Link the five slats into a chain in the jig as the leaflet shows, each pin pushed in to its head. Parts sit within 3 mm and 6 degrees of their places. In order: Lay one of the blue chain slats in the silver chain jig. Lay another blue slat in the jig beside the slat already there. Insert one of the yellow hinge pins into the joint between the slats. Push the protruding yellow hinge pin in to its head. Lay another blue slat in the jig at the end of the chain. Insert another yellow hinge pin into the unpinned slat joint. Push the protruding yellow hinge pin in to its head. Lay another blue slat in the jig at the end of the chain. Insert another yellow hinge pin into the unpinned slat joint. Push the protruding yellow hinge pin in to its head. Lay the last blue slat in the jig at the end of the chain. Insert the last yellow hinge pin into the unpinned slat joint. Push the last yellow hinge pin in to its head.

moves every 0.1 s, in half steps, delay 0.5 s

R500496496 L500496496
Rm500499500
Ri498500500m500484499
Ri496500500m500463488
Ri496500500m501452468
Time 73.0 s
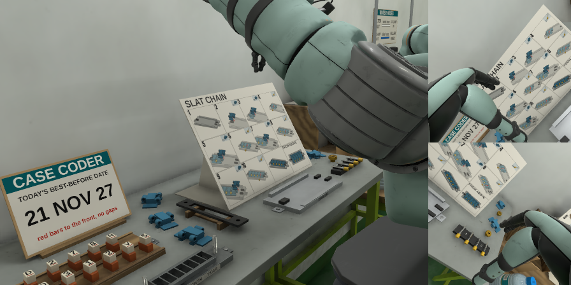C515 R611550515500600500433500574080t513490603i518589604m503590605e691526469 L533517476500600500568500426081t513510603i518411604m503410605e502476400

Ri497500500m502463463
Rm502482471
Rm501495487
Rm500498494
Rm500500496
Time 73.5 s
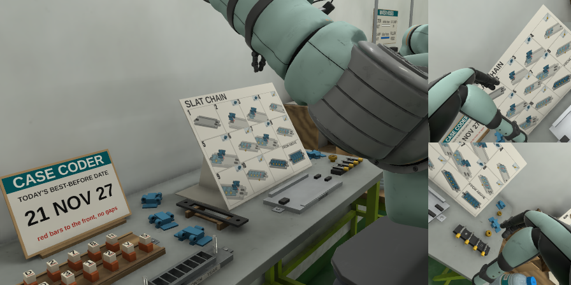C515 R611550515500600500433500574074t513490603i515589604m503564600e691526469 L533517476500600500568500426081t513510603i518411604m503410605e502476400

B500496501
B499486504
L504498500 B498473508
B498461511
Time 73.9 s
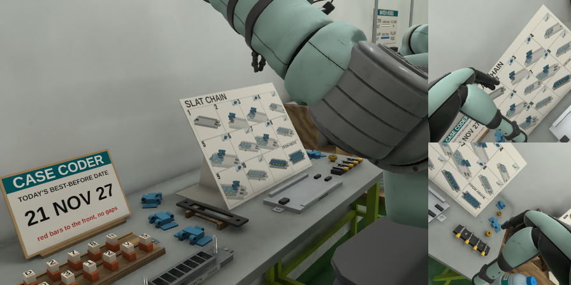C515 R611550515500600500433500574060t513490603i513589604m505537566e691526469 L533517476500600500568500426081t513510603i518411604m503410605e502476400

B498451513
B497445515
B497442517
B497442516
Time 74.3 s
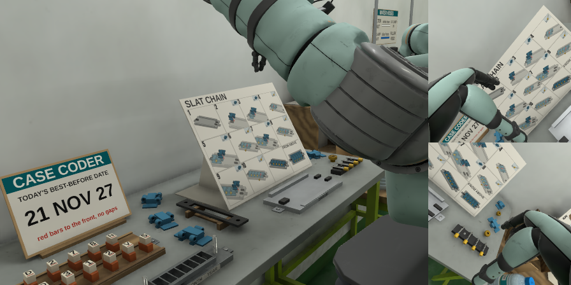C515 R612549517501600500432500573061t513489603i513589604m505537563e693527471 L534517477501600500568500427081t513510603i518411604m503410605e504476401

B497445515
B498452513
B498462511
B499474507
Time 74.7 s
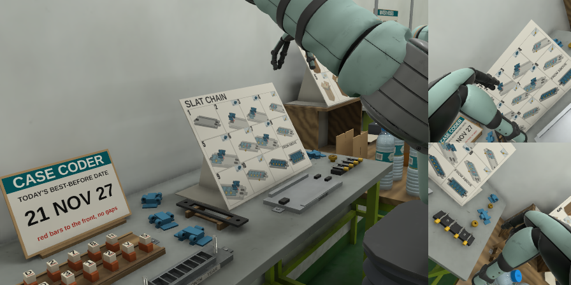C515 R624550533500600500429500570061t513489603i513589604m505537563e705527488 L549517490500600500571500430081t513510603i518411604m503410605e519476411

B499487503
hold
hold
hold
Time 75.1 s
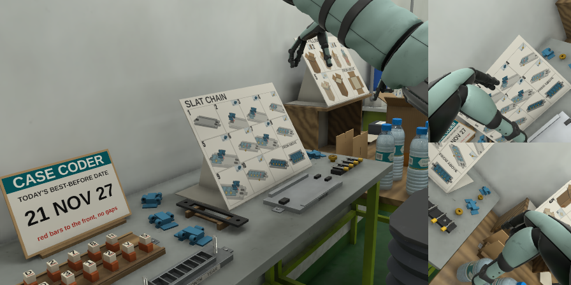C515 R635550549500600499426500567061t513489603i513589604m505537563e718526509 L562517503500600500574500433081t513510603i518411604m503410605e535476422

hold
hold
hold
hold
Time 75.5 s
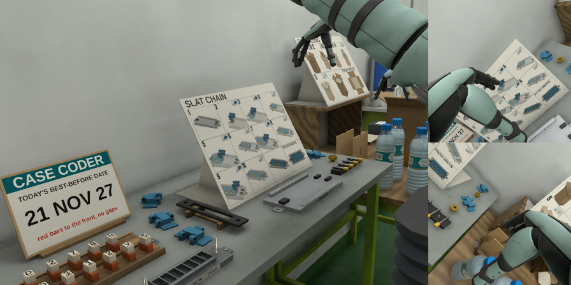C515 R637550552500600500425500566061t513489603i513589604m505537563e722526515 L563517505500600500575500434081t513510603i518411604m503410605e540476425

hold
R484504500502492500500t500504501i500497501
R470518510502482500500t500508501i499492500
R454532523504470500500t500511497i499489497
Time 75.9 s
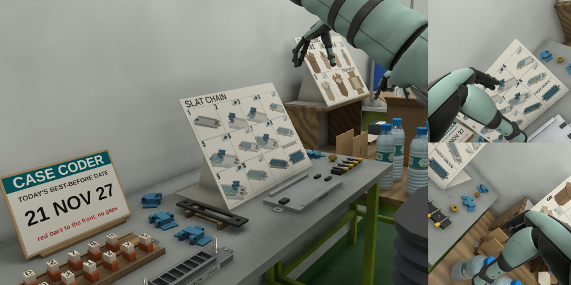C515 R637550553500600500425500566061t513489603i513589604m505537563e722527515 L564517506500600499575500434081t513510603i518411604m503410605e541476426

R438544531506460500500t500506498i500493498
R430546527506456500500t500505494i500496495
R428542523508458502500t500509501i500492501m500500499e447460541
R432538519510460504500t500501498i500499497m500500499e445504543
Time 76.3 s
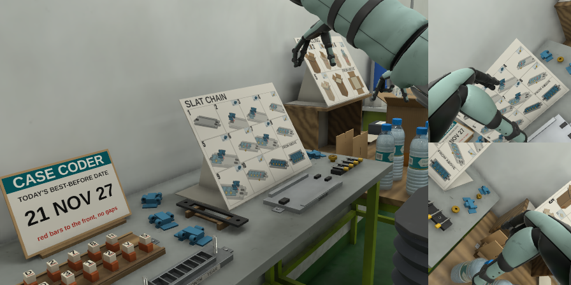C515 R634551553500600500422500563058t513491604i513587604m505537563e721526516 L563517505500600500575500434081t513510603i518411604m503410605e541476426

R434534517510462502500t498500498m500499500e445564543 Le500502502
R428536513510462502500m500500501
R418540509512458502500t500499498i500502499
R410542505514454502500
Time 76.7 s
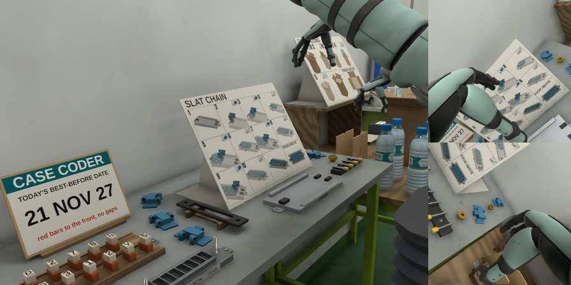C515 R621562560501600503407500537043t513501601i513577601m505537563e712520524 L564517506500600500575500434081t513510603i518411604m503410605e541476426

R406542501518452502500
R408542499518454502500
R420550497516460502500
R438556497514468502500
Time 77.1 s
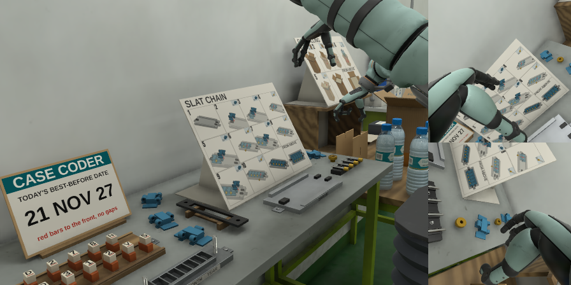C515 R605571564498599510400498508041t511503599i513576599m505536563e699529533 L564517506500600500575500434081t513510603i518411604m503410605e541476426

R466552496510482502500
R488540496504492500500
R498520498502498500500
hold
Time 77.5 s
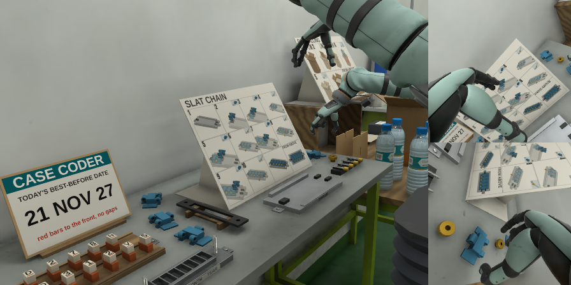C515 R585581566493598520404498473042t513502599i513576599m505537563e679545538 L563517506500600500575500434081t513510603i518411604m503410605e541476426

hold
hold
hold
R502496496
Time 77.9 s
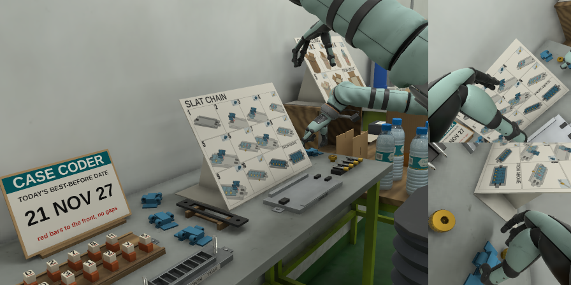C515 R578592566490597523408500461042t513502599i513576599m505537563e669554537 L564517506500600500575500434081t513510603i518411604m503410605e541476426

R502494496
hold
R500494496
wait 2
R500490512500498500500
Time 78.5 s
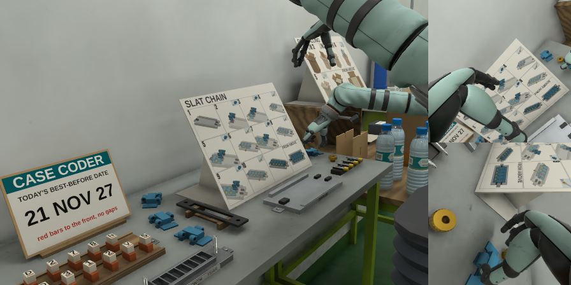C515 R578592566490597524408500461042t513502599i513576599m505537563e669554537 L563517506500600500575500434081t513510603i518411604m503410605e541476426

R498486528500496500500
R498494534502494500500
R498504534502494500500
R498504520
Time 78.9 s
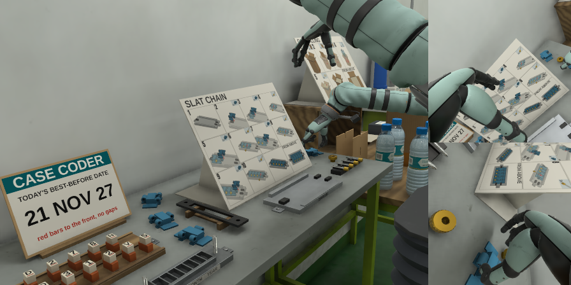C515 R578592566490597524408500461042t513502599i513576599m505537563e669554537 L564517506500600500575500434081t513510603i518411604m503410605e541476426

hold
hold
hold
R506510498t500502498i500497497
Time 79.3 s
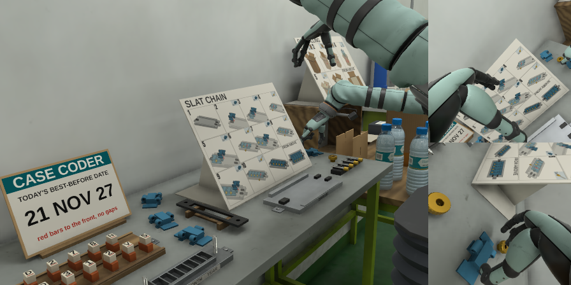C515 R578591572489597524409500458042t513502599i513576599m505537563e666553538 L564517506500600500575500434081t513510603i518411604m503410605e541476426

R510526500t500508492i500492492
R506530500t501512492i501488492
R502524498t501510494i501490495
R500514496t500502499i500498498m500500499
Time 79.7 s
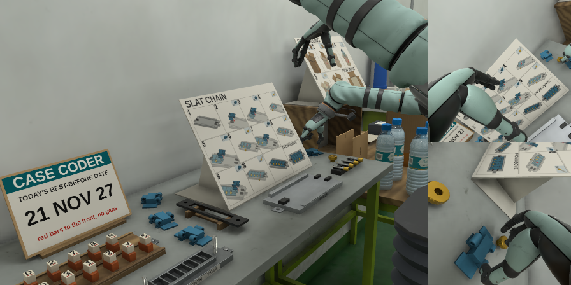C515 R578592574489597524410500457042t513502599i513576599m505537563e664553538 L564517506500600500575500434081t513510603i518411604m503410605e541476426

R500506496t500510498i501489497m500500497
Rt501518495i503483493
Rt502522493i504480492m500500497
R502498498t502520494i503482493m500500497
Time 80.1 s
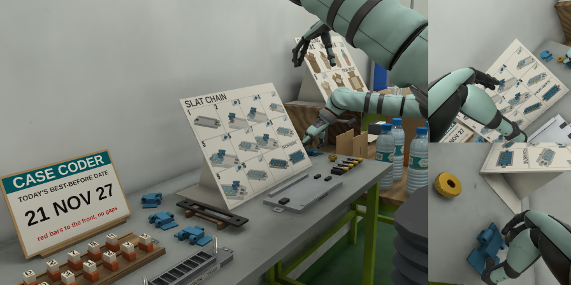C515 R579598575489597524410500457028t513511592i513567592m505537563e665556537 L564517506500600500575500434081t513510603i518411604m503410605e541476426

Rt502519494
Rt502517494i502483494m500500497
Rt501515495i502485495
R500494498t501513496i502487496m500500497
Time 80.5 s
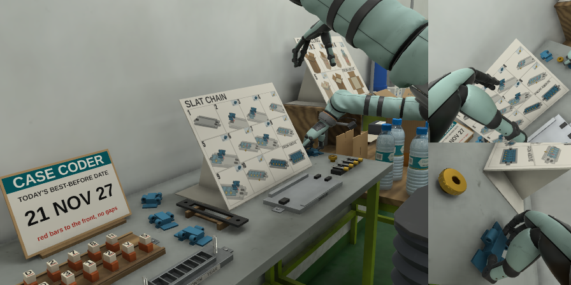C515 R579599574489597524410500457023t513514591i514563591m505537560e664557536 L564517505500600500575500434081t513510603i518411604m503410605e541476426

R500474498t500510497i501490497
R502448494500498500500t500508498i501491498m500500498
R510428478500488500500t500506498i501493498m500500498
R521416458500478500500t500507498i501492498m500501498
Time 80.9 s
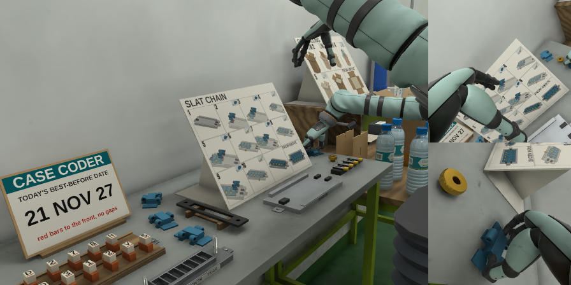C515 R579599574489596524410500457023t514515591i514564591m505537557e665557536 L564517505500600500575500434081t513510603i518411604m503410605e541476426

R533424438500466500500t500508498i501491498
R539438423498456500500
R541446415498450498500t501509498
R535452412498448498500
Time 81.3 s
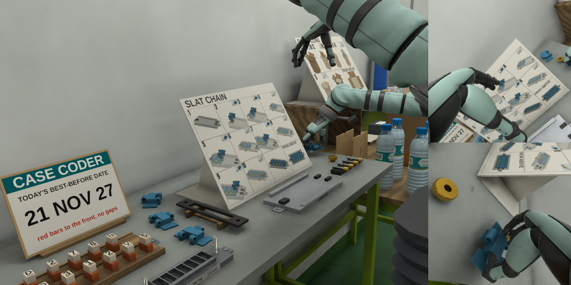C515 R580592574488597523410500455023t513514591i513564591m505537555e665554537 L563517506500600500575500434081t513510603i518411604m503410605e541476426

R513466406498446498500
R489480400498444498500
R467496402498444500500
R451508409498448500500
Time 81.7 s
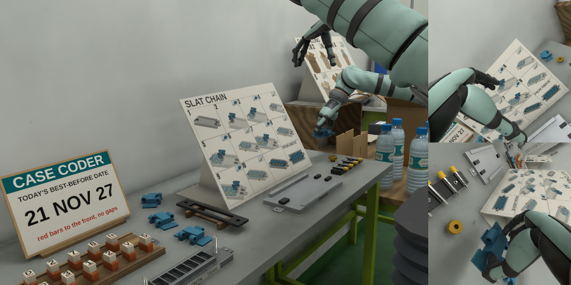C515 R587577559482596520426500433024t513514591i513564591m505538553e674547539 L564517505500600500575500434081t513510603i518411604m503410605e541476426

R443514411498452500500
R441514411498454500500
R441512411498454500500
R443512413500452500500
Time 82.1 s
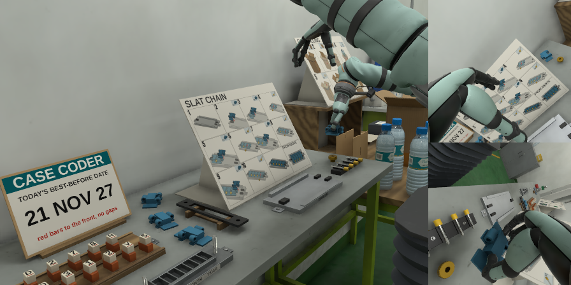C515 R588572539476596512459501409024t514514591i513564591m505538553e675544540 L564517506500600500575500434081t513510603i518411604m503410605e541476426

R443514413500452500500
R441514413500454500500
R441514413500454502500
R441514415500456502500e399506445
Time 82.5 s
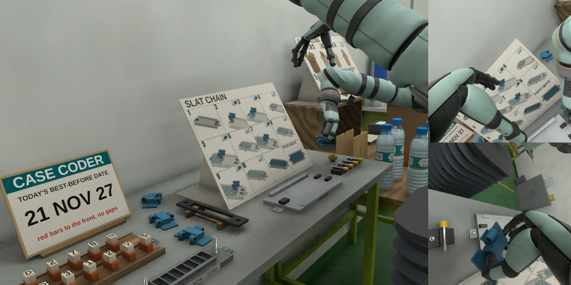C515 R575576519474597501496500400024t514514591i513564591m505538553e657548539 L563517506500600500575500434081t513510603i518411604m503410605e541476426

R443514413500456502500
R443516413500454502500
R445522419500456502500
R451530429502462502500
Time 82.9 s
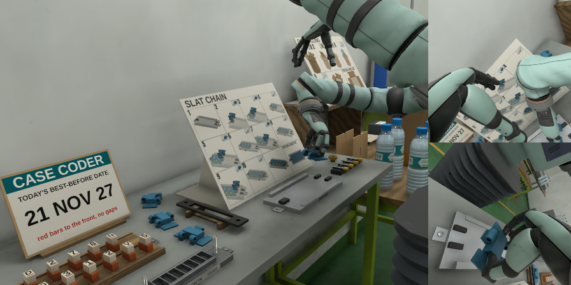C515 R561580500476597491533500405024t514514591i513564591m505538553e634550534 L564517506500600500575500434081t513510603i518411604m503410605e541476426

R469538454502478502500
R490540480500492502500
R500524494500498502500
R502506500
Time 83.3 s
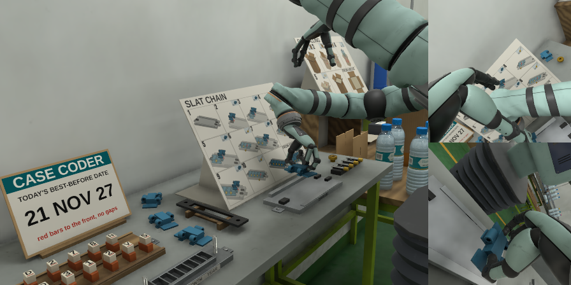C515 R548584480481597483564499423024t514514591i513564591m505538553e612550520 L563517505500600500575500434081t513510603i518411604m503410605e541476426

hold
hold
R502498496500500498500
R504500496
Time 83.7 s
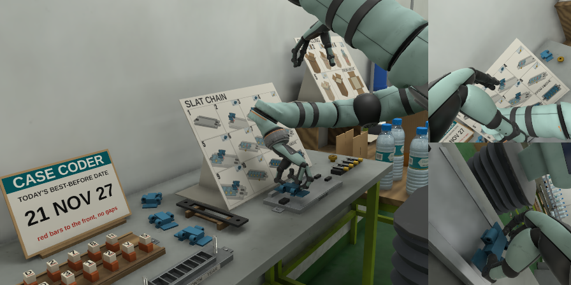C515 R542593472484597480575499434024t514514591i513564591m505538553e601550506 L563517505500600500575500434081t513510603i518411604m503410605e541476426

R502504496
R500508498
R498506500
R496502500
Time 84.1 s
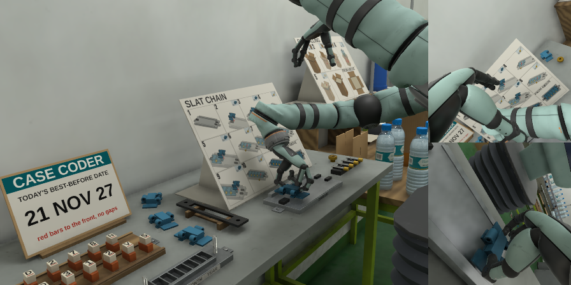C515 R542593472483597480575500434024t514514591i513564591m505538553e601551506 L563517505500600500575500434081t513510603i518411604m503410605e541476426

R496500498
R496502496
R496502494
R494500492
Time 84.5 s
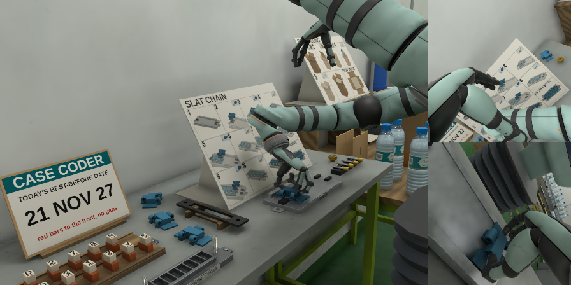C515 R542595471484597480575499434024t514514591i513564591m505538553e601552505 L563517505500600500575500434081t513510603i518411604m503410605e541476426

hold
R500498498
Rt500508498i502490497
hold
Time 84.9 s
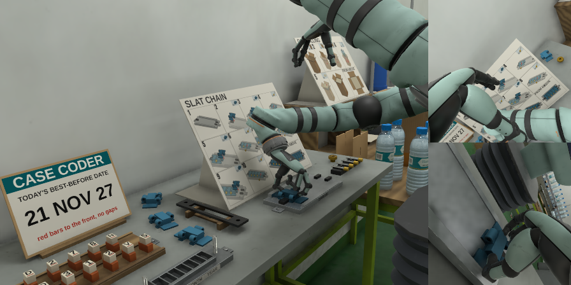C515 R541596471484597480575499434024t514515591i513564591m505538553e600552503 L564517505500600500575500434081t513510603i518411604m503410605e541476426

hold
Li499500500m500506500
Li498500500m500528495
Li496500500m501547477
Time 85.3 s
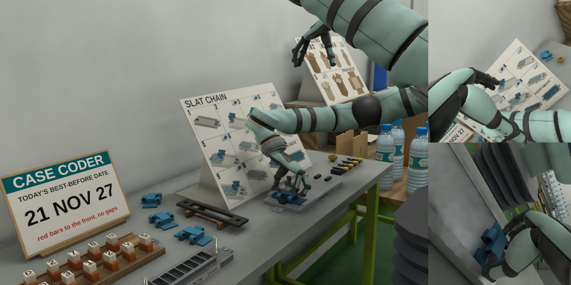C515 R540596470484597480575499434023t514515591i513564591m505538553e599551502 L563517505500600500575500434081t513510603i518411604m503410605e541476426

Li496500500m502544463
Lm502526466
hold
Lm500502493
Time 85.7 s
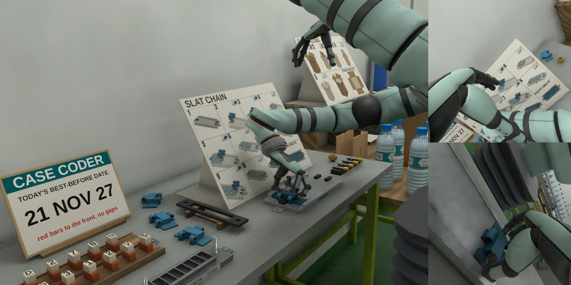C515 R540596470484597480575499434024t514515591i514564591m505538553e599551502 L563517505500600500575500434081t513510603i517411604m503414605e541476426

Lm500501495
Rt500506499i501492498 Lt500498501i500503501
Rt500502500i500497500 Lt500492501i500508499
R502500500t500499500i500501500 Lt500489498i499511495
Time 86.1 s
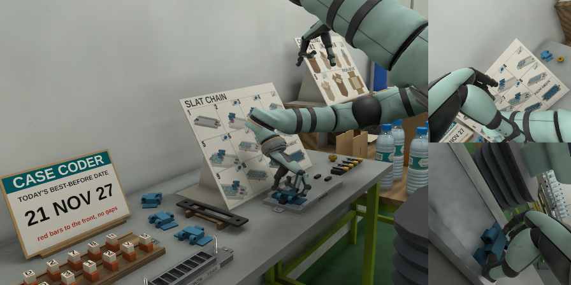C515 R540596470484597480575499434024t514515591i514564591m505538553e599552502 L563517505500600500575500434061t513510603i513412604m505462570e541476426

Ri500501500 Lt500489495i500505497
Rt500498500i500502500 Lt501491498i500504499m500500499
R502496498t499497500i500502500 Lt502487504i501513502m500500498
R502492498t499494502i499505501m500500501 Lt501507501i500501498m500500499
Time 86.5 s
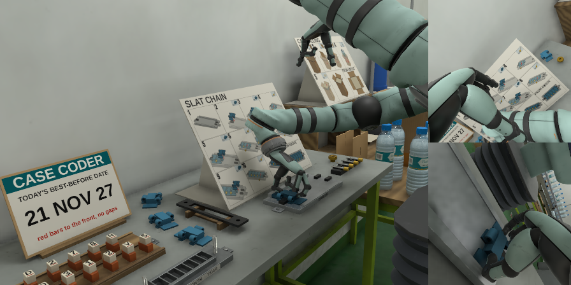C515 R540596470484597480575499434024t514515591i514564591m505538553e599552502 L563517505500600500575500434059t513510603i513414605m505464563e541476426

R502474498t499496501m500499505 Lt500508496
R504454502500502498500i499503501m500498506 Lt499504493i499494497m500500501
R516442516502520498500t500499500m500499506 Lt500485499i500511500m500500499
R530438532502542498500m500500505 Lt500501498i500499499m500500501
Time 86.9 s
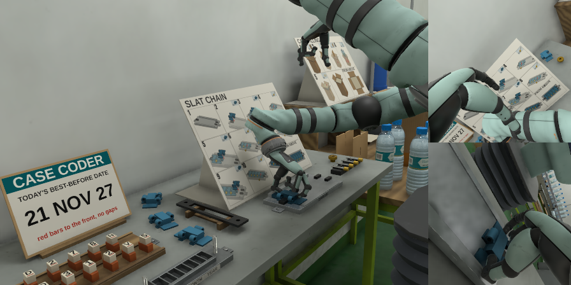C515 R540597470484597480575499434027t514513591i514567592m505538553e599552502 L563517505500600500575500434039t512495606i513423603m505464563e541476426

R541452545500556498500 Lt500500498i500499500
R545472551500562496500 L502498498t500493498i501506499m500500499
R547484553500566494500m500500501 L488506488t500503497i500496499m500499500
R545486551500568494500m500500501e587524553 L470514476500502500500t500498500i500503500m500500499
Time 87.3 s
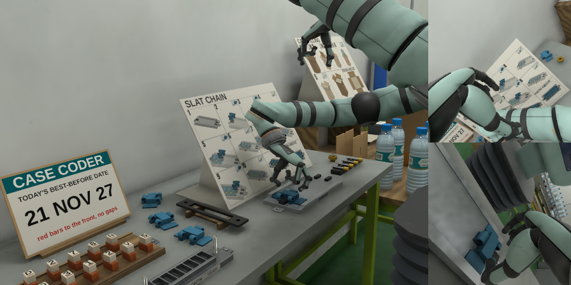C515 R541590471484597481573499432032t513508592i513571593m505536558e599549504 L563517505500600500575500434041t513498602i513425600m505464562e541476426

R543486549500566494500 L447522461500504500500t501493499i501508498m500500498
R543486549500564494500 L429530449500504500500t499505498i500496499m500500501
R543486551500564496500 L421536443500504500500
R543486551498566496500 L421538441500504500500t499509498
